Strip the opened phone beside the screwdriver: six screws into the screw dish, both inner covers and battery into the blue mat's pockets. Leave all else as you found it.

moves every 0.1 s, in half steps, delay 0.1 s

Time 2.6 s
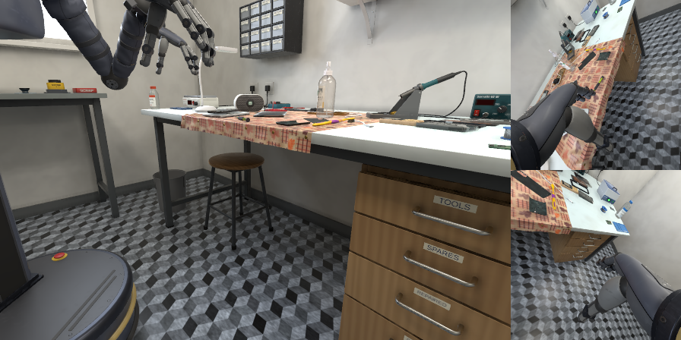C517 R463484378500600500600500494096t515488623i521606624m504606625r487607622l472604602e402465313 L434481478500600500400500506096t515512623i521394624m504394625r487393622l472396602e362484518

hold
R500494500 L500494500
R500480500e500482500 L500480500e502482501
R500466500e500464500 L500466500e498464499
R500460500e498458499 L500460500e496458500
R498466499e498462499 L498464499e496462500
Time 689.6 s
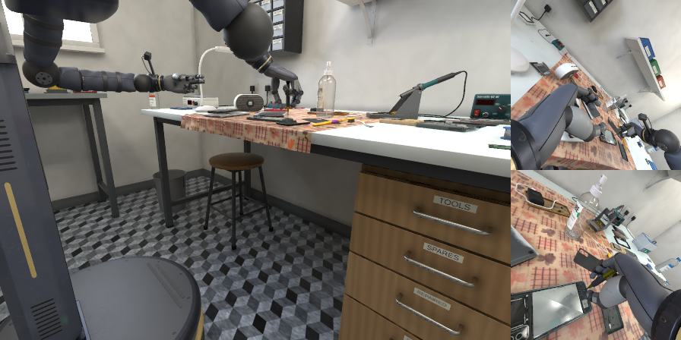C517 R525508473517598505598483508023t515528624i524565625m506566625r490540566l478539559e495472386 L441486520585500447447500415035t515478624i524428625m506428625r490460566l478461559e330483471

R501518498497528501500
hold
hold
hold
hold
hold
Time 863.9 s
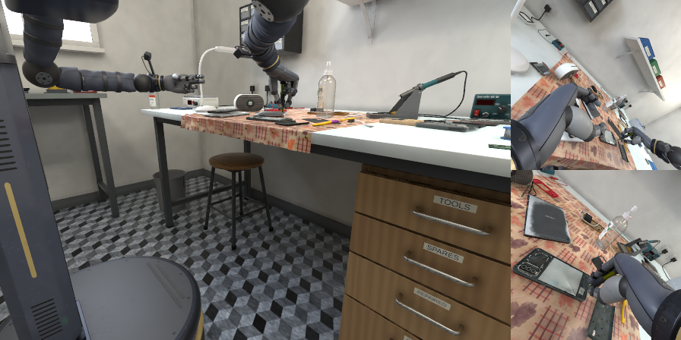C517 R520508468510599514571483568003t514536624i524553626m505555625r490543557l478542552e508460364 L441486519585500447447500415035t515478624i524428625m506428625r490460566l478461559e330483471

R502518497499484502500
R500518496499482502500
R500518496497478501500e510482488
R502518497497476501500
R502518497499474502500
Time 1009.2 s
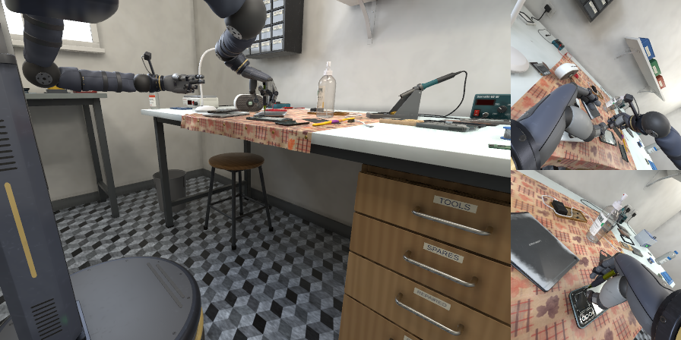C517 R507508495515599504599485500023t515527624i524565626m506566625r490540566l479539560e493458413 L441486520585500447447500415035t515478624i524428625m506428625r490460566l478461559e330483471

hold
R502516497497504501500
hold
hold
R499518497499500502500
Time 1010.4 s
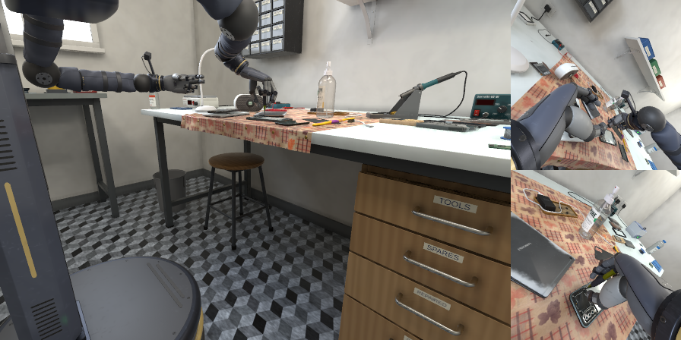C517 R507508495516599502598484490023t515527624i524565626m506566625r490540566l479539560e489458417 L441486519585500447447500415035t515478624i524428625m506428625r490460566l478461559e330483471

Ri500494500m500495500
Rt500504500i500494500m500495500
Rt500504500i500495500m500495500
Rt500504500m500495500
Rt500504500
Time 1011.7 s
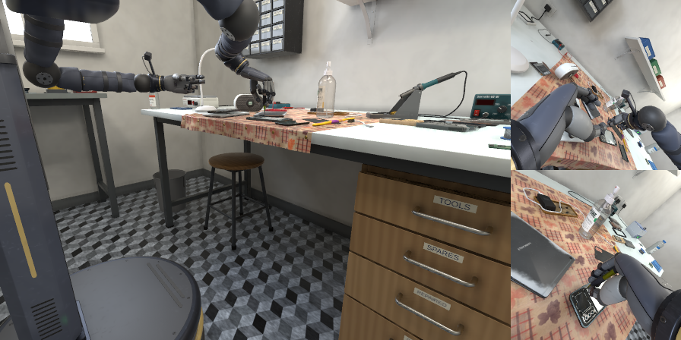C517 R507508495515599501598485490004t515537623i524556625m506555624r490540561l479540555e489458417 L442486520585500447447500415035t515478624i524428625m506428625r490460566l478461559e330483471

R499496497r500500497l500500498
R498498496
hold
Ri498490496m500495498r500501498l500501498
hold
hold
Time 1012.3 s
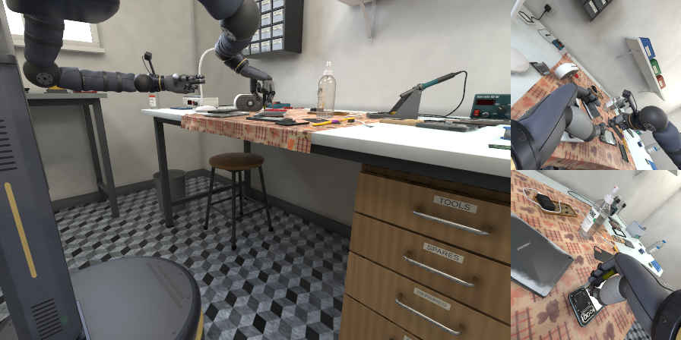C517 R506508495515599501598485490003t515537624i524555625m506554624r491540557l479540552e490458417 L442486520585500447447500415035t515478624i524428625m506428625r490460566l478461559e330483471

Rt501515495r499501499l500501499
hold
hold
Rr500502500
R500500500500492500500
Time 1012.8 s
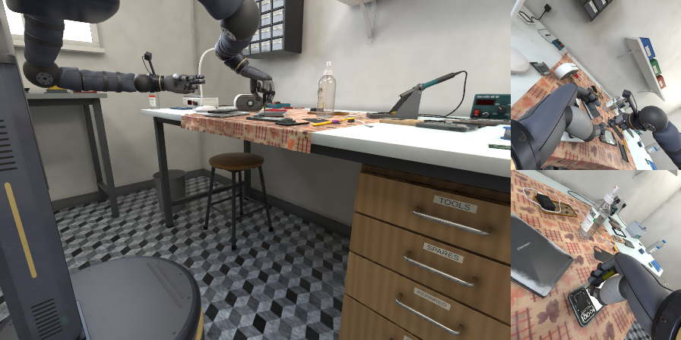C517 R506508495515599501598485490003t515537624i525555625m506554625r490541556l478542551e490458417 L442486520585500447447500415035t515478624i524428625m506428625r490460566l478461559e330483471

R501500498500478500500
R502500497500468500500
R502500497500464500500t502513495e534494465
R501500498500464500500
R501498498500466500500
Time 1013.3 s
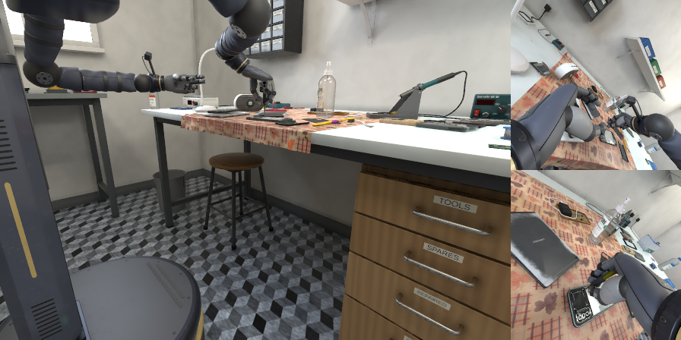C517 R507508494515599505598485515003t515537624i525555625m506554625r490543556l478542551e495458411 L442486520585500447447500415035t515478624i524428625m506428625r490460566l478461559e330483471

R500500500500466500500
R503500499500466500500t502515495i497490497
R501500498500464500500
R501500498500464500500
R501500498500466500500e527484470
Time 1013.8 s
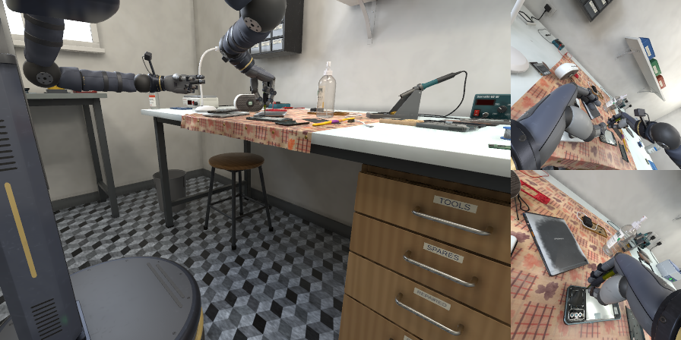C517 R507508494513599509587485547003t515537624i524554626m506554625r490543556l478542551e502456402 L442486520585500447447500415035t515478624i524428625m506428625r490460566l478461559e330483471

R503498499500466500500t501510497i498493497m500497499r500500499
R503498499502468501500t501507498i498494498m500499500
R501502498502474501500t501506498i498495498
R500502500500484500500t501506498m501500500r500500501l500500501
Rt501505499l500500502
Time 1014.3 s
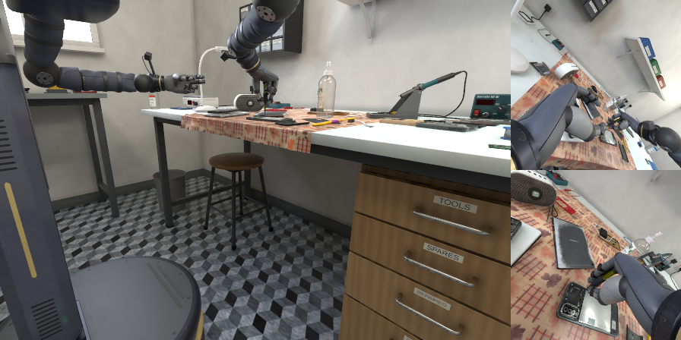C517 R507508494510599512570484569004t514536624i524555626m506555625r490543556l478542550e508453394 L442486520585500447447500415035t515478624i524428625m506428625r490460566l478461559e330483471

Ri499495498r500499502
Rt501506498l501499502
R501500498
Ri499496498r500500501
Rt501507498i498495498m500498499
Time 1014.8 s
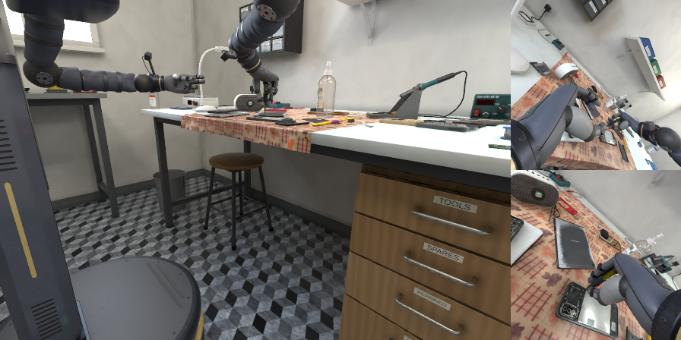C517 R507508494510599512570485570005t514535624i524555626m507556625r490542558l479541553e509453394 L442486520585500447447500415035t515478624i524428625m506428625r490460566l478461559e330483471

Rt502509498i498494498
Rt502511497i498493498m499497499r499501499l500501499
Rr499501498
Rt502510497l500501498
Rt502508498r500500498
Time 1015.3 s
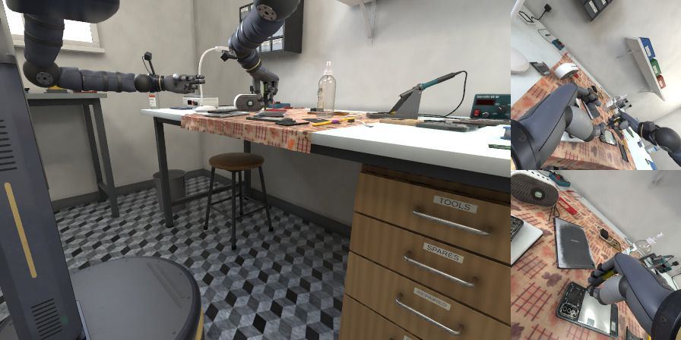C517 R507508494510599512570485570004t515536624i524555626m506555625r490543557l478541552e509453394 L442486520585500447447500415035t515478624i524428625m506428625r490460566l478461559e330483471

Rt501506498i499494498m500498499r500500499
Rt501505498i499495498m501499499r500500501l500500501
Rt501504499m501500500r500499502l501499502
R499500502i499496499r500499502
Rt502507498i498496498m500499499
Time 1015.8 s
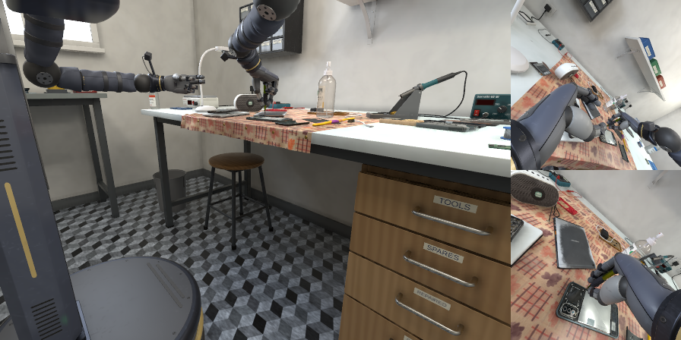C517 R507508494509599512570485570005t514535624i524555626m507556625r490542558l478541553e509453394 L442486520585500447447500415035t515478624i524428625m506428625r490460566l478461559e330483471

Rt502508498i498495498m500498499
R500502500t502507498
R500504500
Rt502508498i499494498r500501499l500501499
hold
Rr500501498
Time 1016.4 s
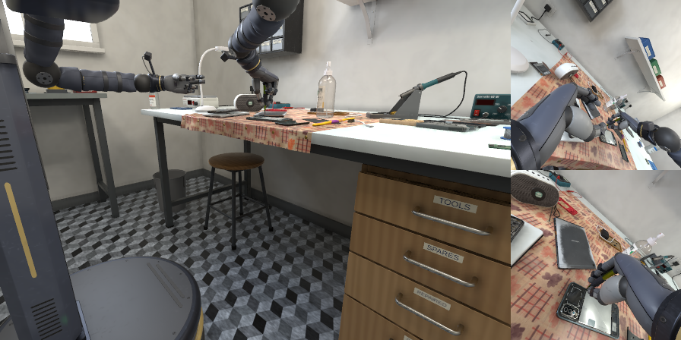C517 R507508495510599512570484570005t515536624i524555626m507556625r490542558l478541553e508453394 L442486520585500447447500415035t515478624i524428625m506428625r490460566l478461559e330483471

Rt502509497i498494498m499497499l500500499
Ri498493498
Rr500500499
hold
Rt502508497i498494497
Rt502507498
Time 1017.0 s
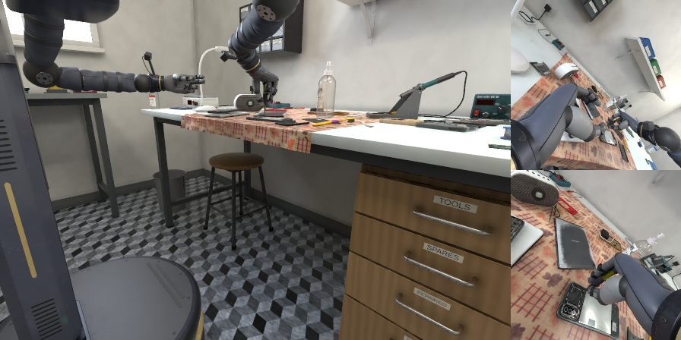C517 R507508495510599512570484570004t515536624i524555626m506555625r490543556l478541551e508453394 L442486520585500447447500415035t515478624i524428625m506428625r490460566l478461559e330483471

Ri499495498m501499499
R501502498t502509497i499493498m501498499
Rt502514495i498491497m500496498
Rt502515495m499495498
Rt502514495
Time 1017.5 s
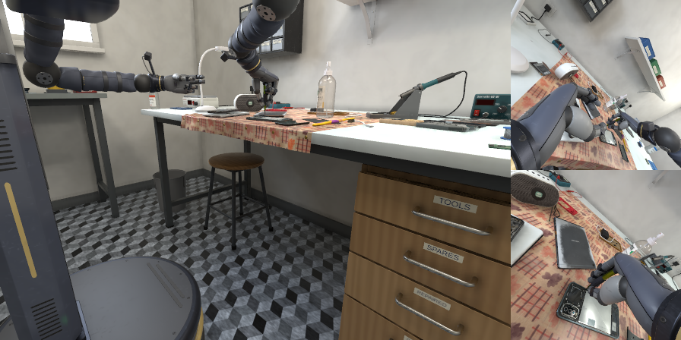C517 R507508495510599512570484570004t515536624i524555626m506555625r490543556l478541551e508453394 L442486520585500447447500415035t515478624i524428625m506428625r490460566l478461559e330483471

hold
Rt502513496
hold
R502500501
R502496501t502512496m501496498
Rt502509497i498493497m501498499l500501499
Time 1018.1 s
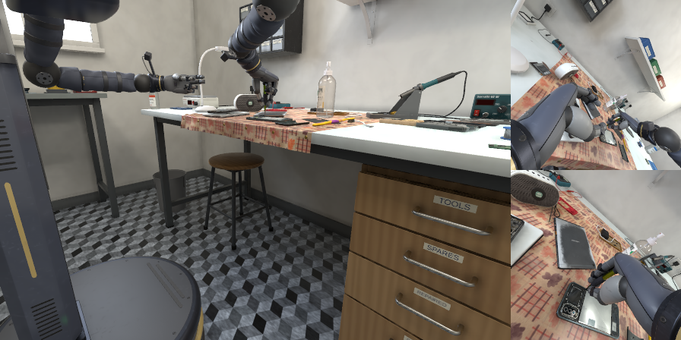C517 R507508495509599512570485570003t515536624i524555626m506555625r490543556l478541551e508453394 L442486520585500447447500415035t515478624i524428625m506428625r490460566l478461559e330483471

Rt501507498i499494498m500499500
R501498498t501506498m500499500l501500500
Rr500500501
R500502500l501499501
R499506502i498495498
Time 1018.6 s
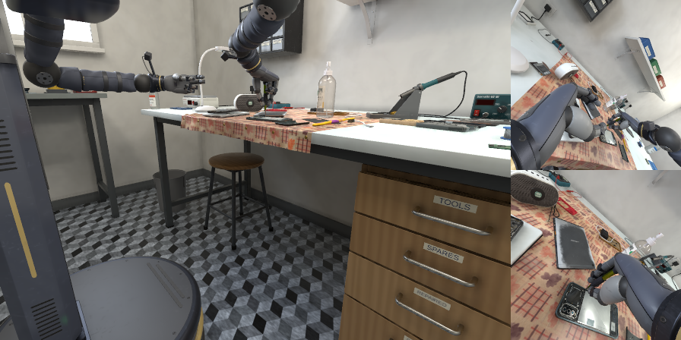C517 R507508494510599512570485570004t515536624i524555626m506556626r490543557l478542551e509453394 L442486520585500447447500415035t515478624i524428625m506428625r490460566l478461559e330483471

Rl500500501
Rt502507498r500500501
Rt502509498i499494498m500498499
Rt502511496i498493497m500497498r500500499
Rt502512496i498492497l500500499
